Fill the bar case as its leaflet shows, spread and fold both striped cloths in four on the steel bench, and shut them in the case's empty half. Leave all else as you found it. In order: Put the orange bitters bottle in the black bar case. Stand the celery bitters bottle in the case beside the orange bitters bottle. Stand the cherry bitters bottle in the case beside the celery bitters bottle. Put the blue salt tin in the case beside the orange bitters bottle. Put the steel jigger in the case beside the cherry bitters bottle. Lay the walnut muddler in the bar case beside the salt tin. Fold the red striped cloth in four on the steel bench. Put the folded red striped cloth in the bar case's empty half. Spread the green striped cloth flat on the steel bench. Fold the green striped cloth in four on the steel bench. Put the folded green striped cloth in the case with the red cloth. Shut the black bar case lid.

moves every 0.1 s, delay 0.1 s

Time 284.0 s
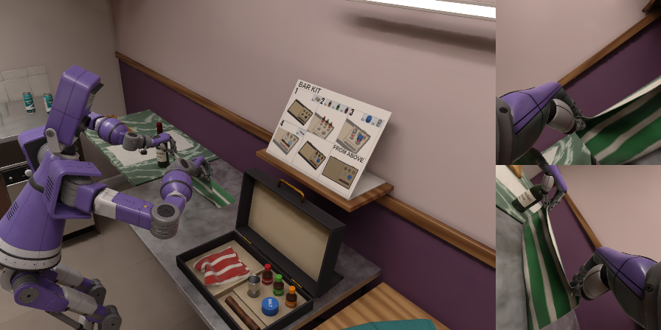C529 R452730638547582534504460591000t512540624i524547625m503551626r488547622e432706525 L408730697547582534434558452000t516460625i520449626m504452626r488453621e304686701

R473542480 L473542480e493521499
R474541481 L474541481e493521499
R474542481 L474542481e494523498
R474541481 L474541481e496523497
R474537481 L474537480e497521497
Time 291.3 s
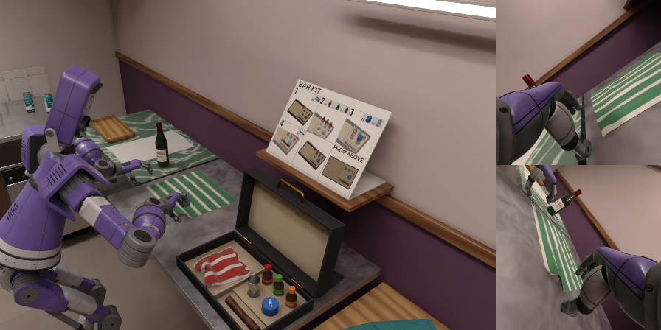C529 R433751610544585530511461592056t520509624i521580625m504579625r487579622e418708499 L376753688545583533433556451059t514495622i521421626m504421625r488420622e281696698

R513498516497514511500e515512527 L516489508495500507500t501491502
R514500518498514512500t498503500 L521495506493500509500
R514500518498514511500 L523499505492500510500
R514500518497514511500 L524500505493500510500
R514500518497514511500 L524500506493500511500
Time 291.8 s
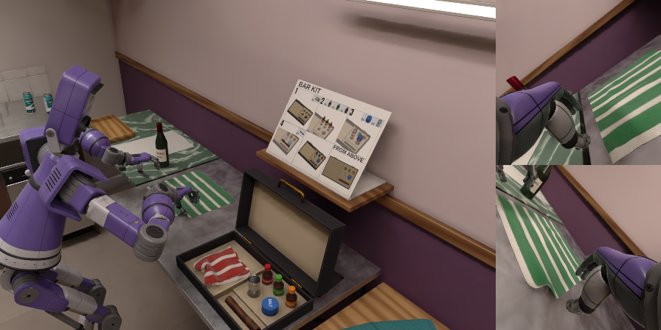C529 R440750618532594516541471587050t515514624i521580625m504579625r487579622e425714514 L386751691532592523426539446050t515486624i521421626m504421625r488420622e290690700

R513500518497514511500 L523499506493500510500
R513500518497515511500 L524499505493500510500
R514499518498514511500 L524500505493500510500e530484501
R515500518498514511500 L524500506493500510500
R515500518497514511500 L524500506493500510500
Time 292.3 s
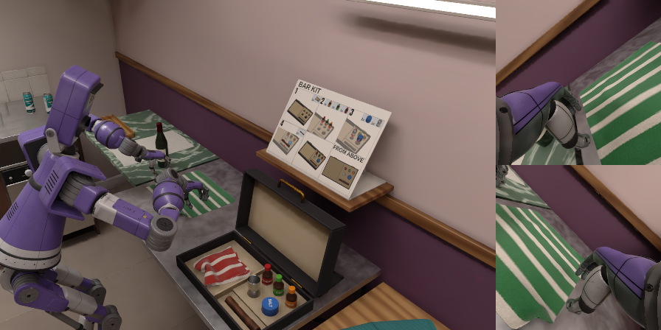C529 R447751627514599505566487574050t515514624i521580625m504579625r487579622e430718531 L398751693514598511420518442050t515486624i521421626m504421625r488420622e305683701

R514500518497514510500 L523500505492500510500
R512500515498512509500 L520500505493500509500
R509500511498510507500 L516500504495500507500
R506500507499507505500e502496514 L510500502497500504500
hold
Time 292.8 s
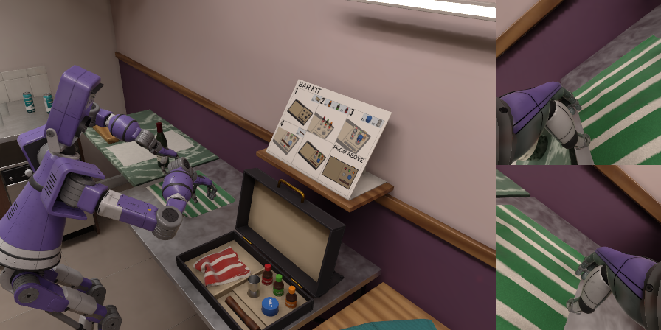C529 R452751634499600500581501559050t515514624i521580625m504579625r487579622e431718545 L407751695500600500419500441050t515486624i521421626m504421625r488420622e317679699

R501500501 L501500500
hold
hold
hold
R499511499 L500510499
R499521499500500499500 L500520498
